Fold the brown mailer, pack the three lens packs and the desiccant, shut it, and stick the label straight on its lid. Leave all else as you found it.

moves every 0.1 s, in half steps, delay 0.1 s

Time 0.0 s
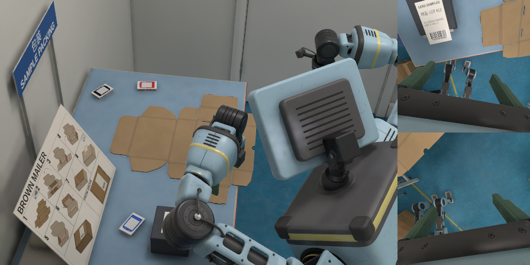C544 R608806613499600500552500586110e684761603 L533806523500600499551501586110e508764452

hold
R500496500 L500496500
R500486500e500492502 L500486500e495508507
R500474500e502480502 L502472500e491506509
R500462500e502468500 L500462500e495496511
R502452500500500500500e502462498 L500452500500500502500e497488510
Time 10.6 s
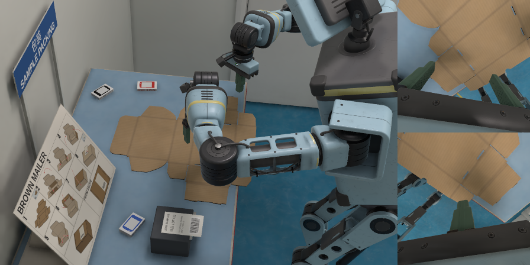C544 R549822641500600493432505573000e600785701 L519822585501600507584496554110e526767504

R538558452502464500500 L482556527511536505500
R546570441504454501500 L479570533513544506500
R548570441504452501500 L479570533515546508500
R548572441504454501500 L481570533515546508500
R546572441504454501500 L479570533513544508500e505534518
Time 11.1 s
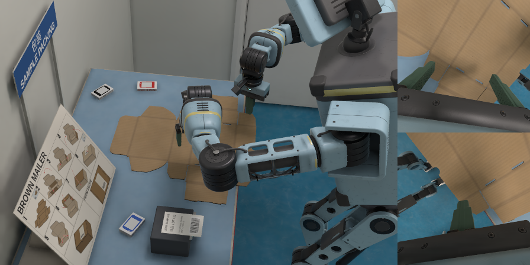C544 R560838628501600497410502544000e599793697 L515838592501598518598496521110e527775507

R546570441504454501500 L479570533513544508500e505532521
R545566447504456499500 L480566531513542506500
R527540466502472500500 L487540520509526505500
R510514488
hold
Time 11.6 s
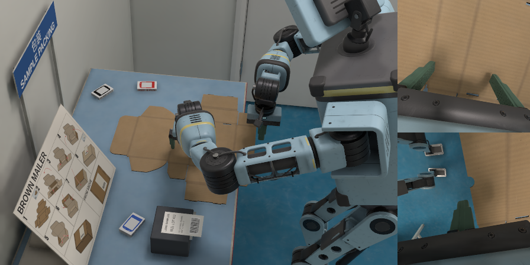C544 R569853615501600501401501511000e596803688 L510853600503596527599500488110e529784512

hold
R498512500 L500510500
R498524500 L500522500
R498528500 L502526500500502500500
R496526501 L502524500
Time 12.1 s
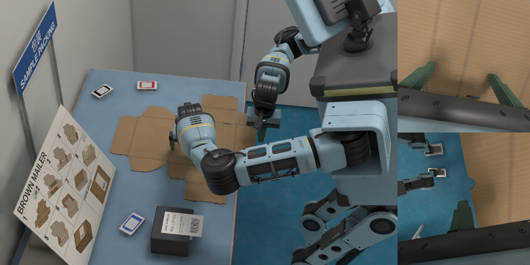C544 R569856615501600500401501512000e596804688 L510856600503596527599500488110e529785512

R498516500 L502526500
R498506500 L502528500
R488500502e492492499 L502530500
R478498503
R480488503
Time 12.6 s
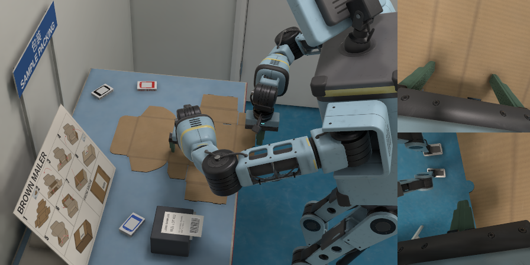C544 R567859615501600500401501512000e597804687 L510857600504596528599499487110e530787513

R488480502
R484468502
R480460503
R470452502
R462446503
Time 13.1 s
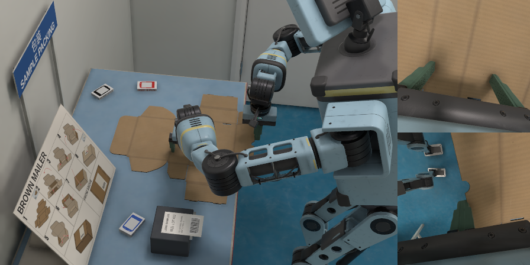C544 R565853616502600500401502512000e594801687 L510857600504596527599499488110e530787513

R448452505497502505500
R438468507492500503500
R430482508488500504500
R424498509486500504500
R427510511486500504500
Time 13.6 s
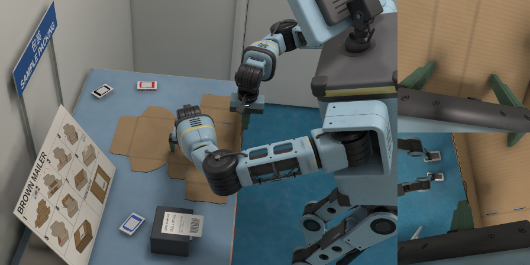C544 R553843617501600494401501512000e590796687 L510857600504596528599499488110e530787513

R433516510486500504500
R443530508
R451540509
R469530507
hold
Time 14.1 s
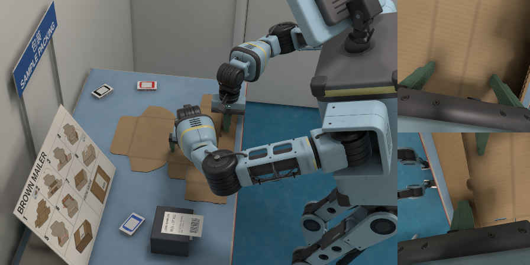C544 R539848618500599487401501512000e589797685 L510857600504596528599499488110e530787513

hold
hold
hold
R522492527504502501500
R554476549510502501500
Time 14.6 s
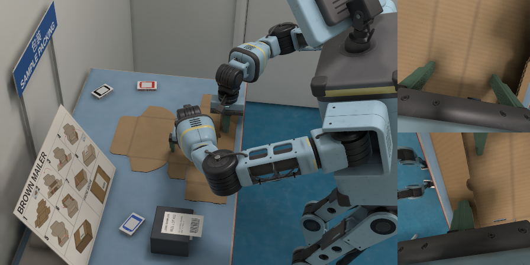C544 R539849619499599487401501512000e589797685 L510857600504596528599499488110e530787513

R572480564512500498500
R574486562510500499500e551480559
R570500567508500499500
R563514570
R539528571498500498500
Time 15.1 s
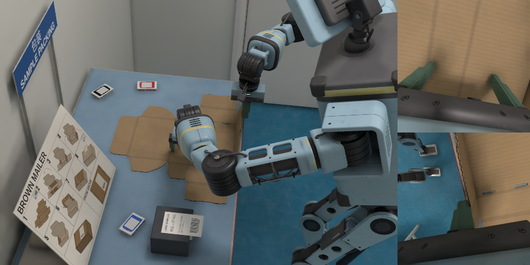C544 R557845635499600496401500512000e601793699 L510857600504596528599499488110e530787513

R506536568494500499500
R470528547492500501500
R449516522492500501500
R438506503490500503500
R436502493489500506500
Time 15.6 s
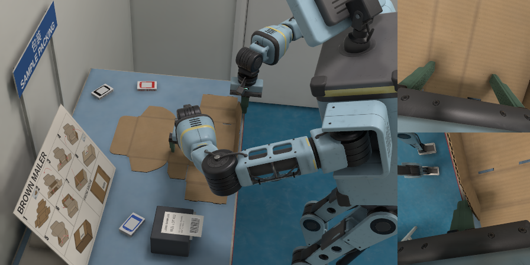C544 R554852647498599490401500512000e612792706 L510857600504596527599499488110e530787513

R442502476491500505500
R450502465495502505500
R463500451
R476500447499500504500
R494502444501500506500e475506477
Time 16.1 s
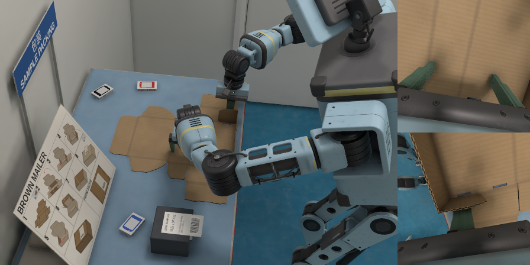C544 R541851638494599484401496513000e604795700 L510857600504596527599499488110e530787513

R511502448
R520502457499500504500
R524504468499502504500
R518504483
R502500500500502498500
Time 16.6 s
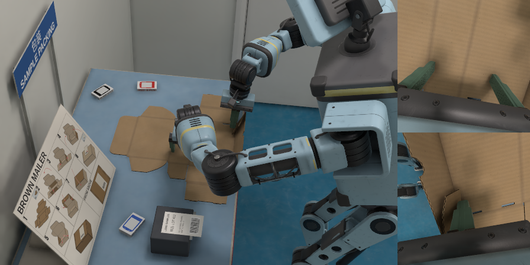C544 R545852627490598484401492514000e600797696 L510857600504596527599499488110e530787513

R477494536503514490500
R455490567503532481500
R448490572503548481500
R450494562504558485500
R453494553507564491500
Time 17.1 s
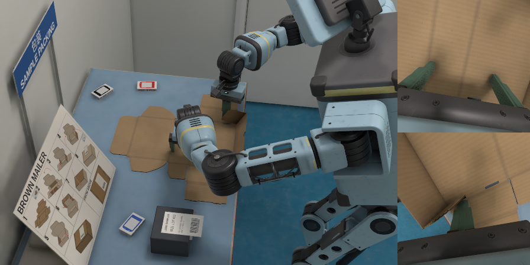C544 R537850639498599488408503540000e599795696 L510857600504596527599499488110e530787513

R455496551509566493500
R454500547507568493500
R450502546507568495500
R443504542507568495500e473492480
R437508541506568497500e468492474
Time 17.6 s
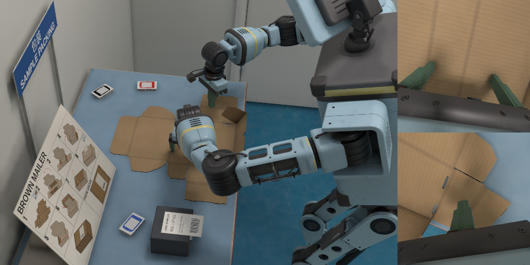C544 R525849652500600495450504587000e594794693 L510857600504596527599499488110e530787513

R435512540506568499500e467494468
R437514537506566499500
R444516530504554499500
R459524522504540499500
R477532511502522500500
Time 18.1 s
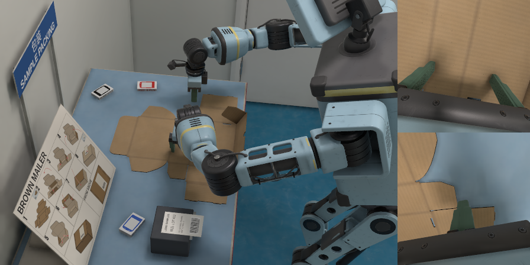C544 R510852661501600499506501600000e585792683 L510857600504596527599499488110e530787513

R490534503
R496524501
R498510500500500502500
hold
hold
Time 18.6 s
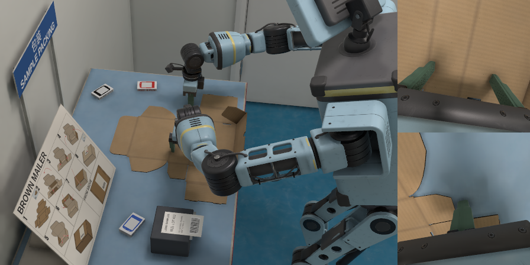C544 R508858662500600499512501599000e583794680 L510857600504596527599499488110e530787513

hold
hold
R496504501
R494504501
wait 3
R496504486
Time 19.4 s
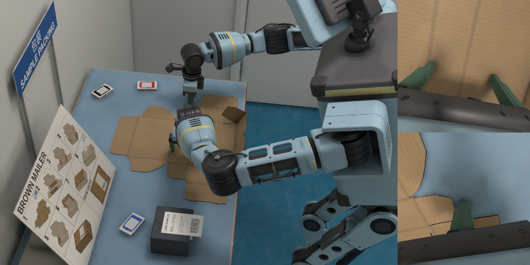C544 R508858662500600499512501599000e583794679 L510857600504596527599499488110e530787513

R494502473
R495498477
R497492490
R496484488
R496480488 L502528502500500502500
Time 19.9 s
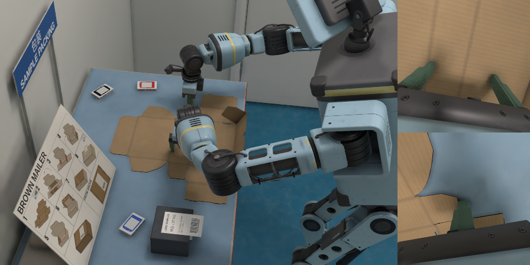C544 R508857659500600501513499599000e582794678 L510857600504596527599499488110e530787513

R499492504
R501508518
R501520518
R499522504
R496516486
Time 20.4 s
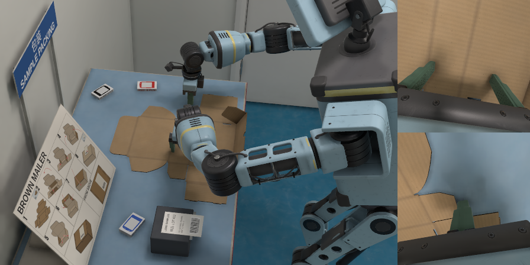C544 R508856661500600500512500599000e583794680 L510857600504596527599499488110e530787513

R495504479
R495492482
R496482486
R495472482
R495466477
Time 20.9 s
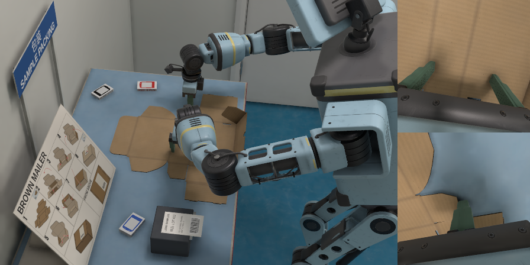C544 R508856659500600501513499599000e582794678 L510857600504596527599499488110e530787513

R493460467e490480499
R492460457496498499500
R490472443490492499500
R489488435484482502500
R491502439478470503500
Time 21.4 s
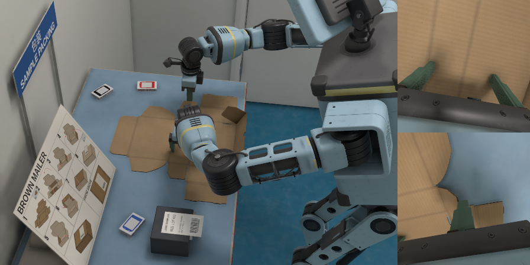C544 R507844652500600499511501599000e580789678 L510857600504596527599499488110e530787513

R492496457477460505500
R495500464479454509500
R495508464483452509500
R495516466491452509500
R493522467497452508500
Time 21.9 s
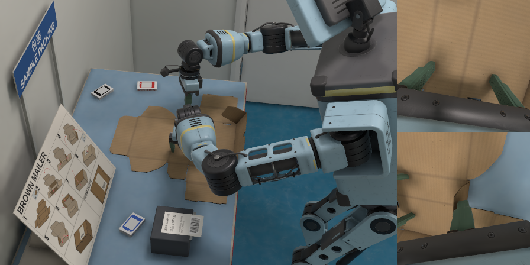C544 R505845639498598481474518595000e579792676 L510857600504596527599499488110e530787513

R494532471499454508500
R495538477501456508500
R498542488501462508500
R497538494501470506500
R498526500501484504500
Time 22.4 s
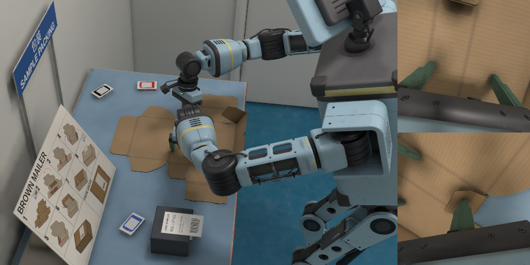C544 R504852632498598479436515575000e578794670 L510857600504596527599499488110e530787513

R498510502500494502500
hold
hold
R510480488501476504540e500488514
R526456472501452508540
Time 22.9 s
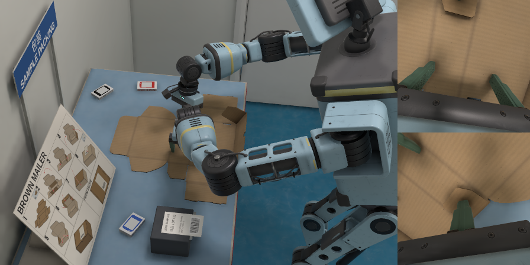C544 R504855632498598479430513570000e578795670 L510857600504596527599499488110e530787513

R543444461500444512540
R557446459497446510540
R567446460497448510540
R571450457497452508540
R579464458495464505540
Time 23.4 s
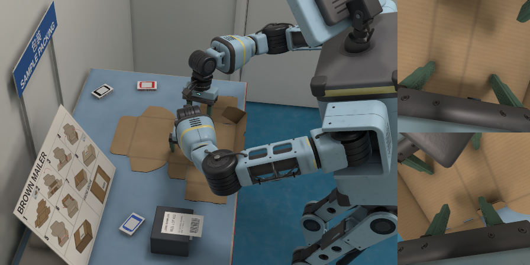C544 R517841622497598478405504530065e582792679 L510857600504596527599499488110e530787513

R585478459494478499530
R590494463493490495500e524512523
R584508466493496493500
R555542478
R519572491497500496500
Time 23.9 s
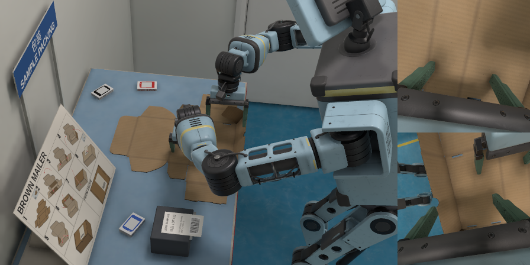C544 R540836611501596473401504511109e588795686 L510857600504596527599499488110e530787513

R484572500
R458556504
R452546507
R460546506
R476544503
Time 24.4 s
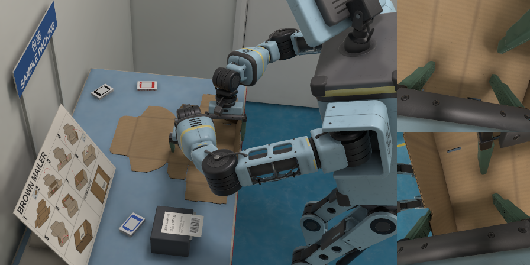C544 R537851611503596472401506511110e589801682 L510857600504596527599499488110e530787513

R490540501
R496532503
hold
R498530502
hold
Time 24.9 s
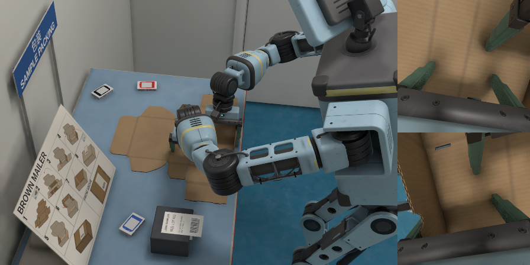C544 R534856611499596472401502511107e590803680 L510857600504596527599499488110e530787513

L504524499498500502460
L512494488496500503460
L524458472494500501460
L532434457492500503500e491456453
L545440445488500502500e495454450
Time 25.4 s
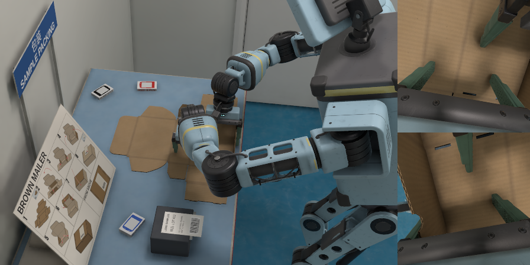C544 R534856611497596472401500511107e590803681 L513854597503597525599500488110e529785510

L558456439488500500460e499464448
L563462434488500498460
L565466432486500498460
L566468436486500500460
R500528502 L575480447488500500462
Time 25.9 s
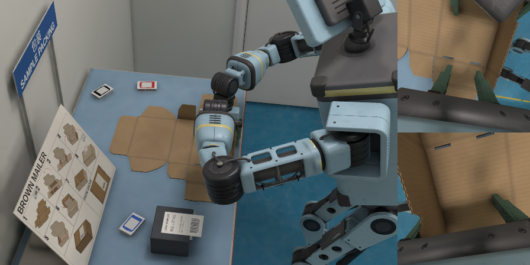C544 R534856611497596472401500511108e590803681 L529840580501599515599501488038e529776496

L583494458490500499500
L575516471492500499500
L560538481e504518501
L533566491
L506584497
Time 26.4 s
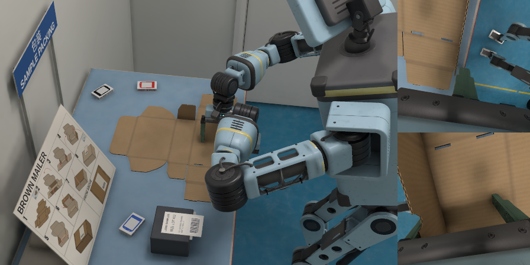C544 R534856611497596472401500511108e590803681 L549840570500600508599501488000e531776491

L474568500
L448532501504500497500
L437510511510500499500
L438504519514500498500
L444502532512500498500
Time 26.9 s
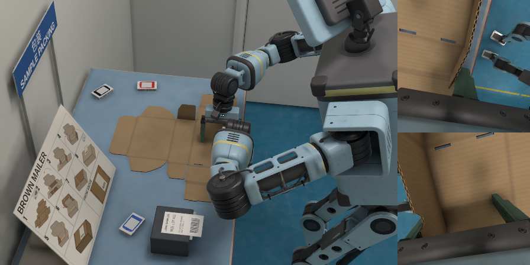C544 R533856611497596472401500511108e590803681 L543853570501599511599500488000e533782490

L452500545508500499500
L470502557e485500547
L485502561e484500555
L502502558
L520502552502500498500
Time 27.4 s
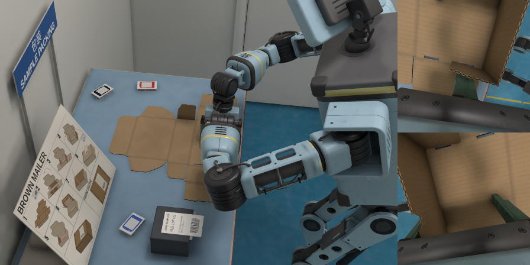C544 R533856611497596472401500511108e590803681 L534853582502599517599500488000e530782498

L528502540501500494500
L531502530499502490500
L520502515
L502502502500498498500
L472498474498484500500
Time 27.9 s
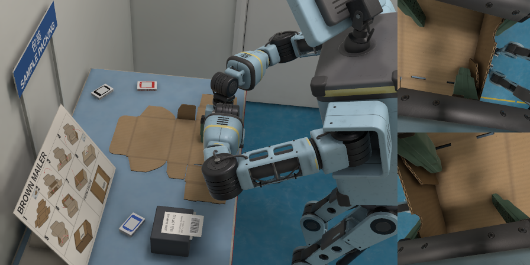C544 R533856611497596472401500511108e590803681 L540853592507598516599495487000e530785508

L444492445494466503500
L435490441492452501500
L442494450492442497500e503484467
L450496459491436495500
L454498462491432495500
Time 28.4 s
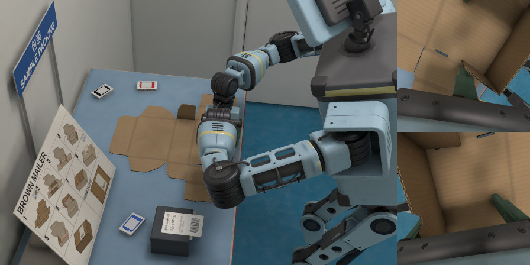C544 R533856611497596472401500511108e590803681 L529851581501599512598496521000e530782498

L454502464491432493500
L448502465491432493500
L439504470493432495500
L434510475495432497500e498498502
L430512478496432499500
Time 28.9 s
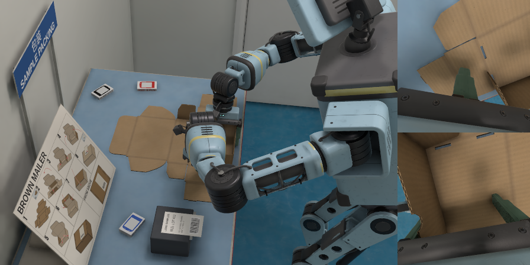C544 R533856611497596472401500511108e590803681 L516851571500600505565496576000e531782495

L428512480494434499500
L437518483496444499500
L452524489498458498500
L473532496498476500500
L488536502
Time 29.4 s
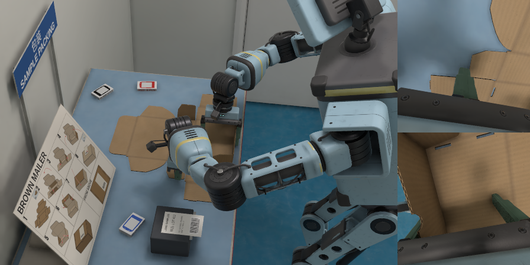C544 R533856611497596472401500511108e590803681 L500855566500600500516500599000e531783498

L494526501
L496512501
hold
hold
L496508515
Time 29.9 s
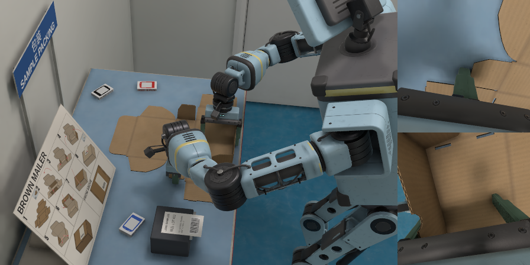C544 R533856611497596472401500511108e590803681 L499859566500600500512500599000e531786499

L496506529500500500500
L496502529
L499494520502500500500
L499484520
L501480518
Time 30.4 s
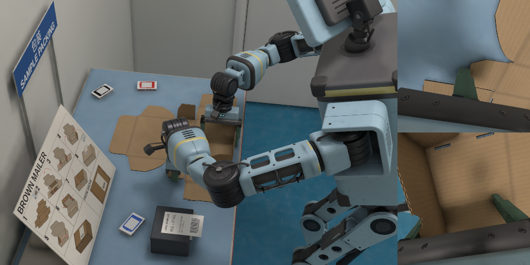C544 R533856611497596473401500512108e590803681 L498858568500600498511502599000e531786502

L500490502e499488490
L498506486
L498520488
L498524498
L498516514
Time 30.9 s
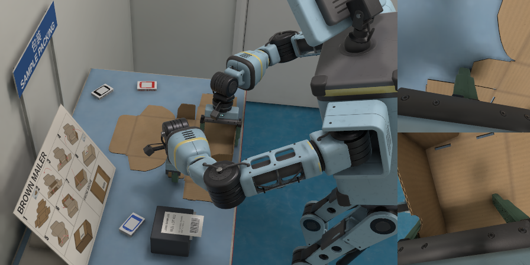C544 R533856611497596473401500512108e590803681 L498858567500600500512500599000e531784500

L499504522
L499496522
L499484518
L499470520
L502464526
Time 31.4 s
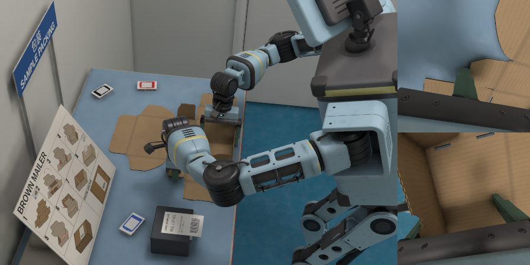C544 R533856611497596473401500512108e590803681 L498857569499600498511502599000e530785502

L503460536
L505458548506502499500
L507468560512508498500
L508488568516518498500
L505502562520532499500e498504516
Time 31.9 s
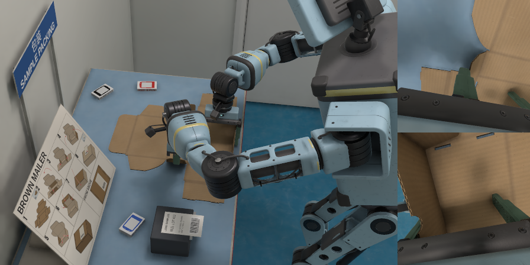C544 R533856611496596473401500512109e590803681 L499846578500600502515498599000e529781506

L501496546522540501500
L499500536521544503500
L501506536519548505500
L501516536513550508500
L501522534505548509500
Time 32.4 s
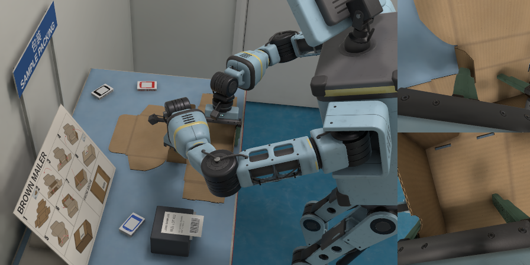C544 R533856612496596473401500512109e590803681 L501847590502598520552482583000e529783509

L500532530501546510500
L500538526499544508500
L498542516499538508500
L497538507501530506500e501508510
L498526500501516504500
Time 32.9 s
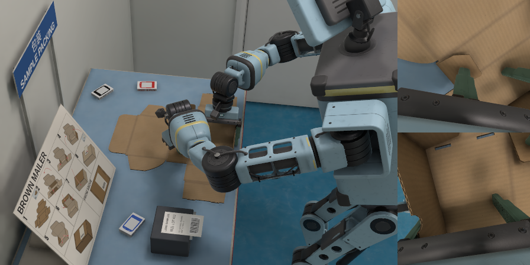C544 R533856612496596473401500512109e590803681 L502855597502598520582486556000e530787516

hold
L496504499500500500500
hold
L496504499500504498540
L496498499496522501540
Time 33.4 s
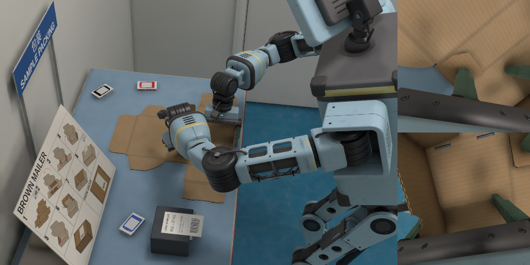C544 R533856612496596473401500512109e590803681 L502857597502598521585487552000e530787516

L493492497490542503540
L492486499488552502540
L496484499488554502540
L496484499488554502540
L495486497488552502536
